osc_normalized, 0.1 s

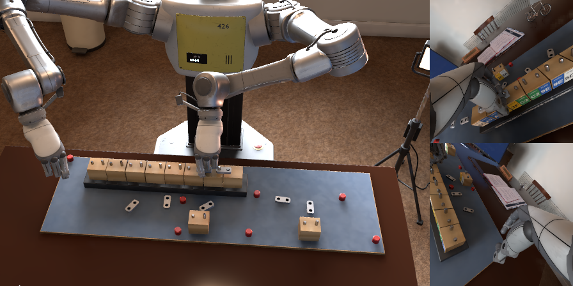R 639 -350 136, 0 0 -100, 82 57 0, 14, tips 16 29 122, 18 72 124, 7 47 80, -11 44 71. L 562 13 80, 5 0 -100, -100 -4 -5, 5, tips 17 -36 122, 19 -65 123, 7 -48 67, -11 -46 61. Base. Camera 1442 102 1116, -69 -5 -72, -7 100 1

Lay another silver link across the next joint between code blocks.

[0.000, 0.000, 0.000, 0.000, 0.000, 0.000, 0.73, 0.000, 0.000, 0.000, 0.000, 0.000, 0.000, 0.000, 0.000, 0.000, 0.000, 0.000, 0.000, 0.000, 0.000, 0.000, 0.000, 0.000, 0.000, 1.00, 0.003, 0.016, 0.006, -0.004, -0.017, 0.006, 0.000, 0.000, 0.000, 0.000, 0.000, 0.000, 0.000, 0.000, 0.000]
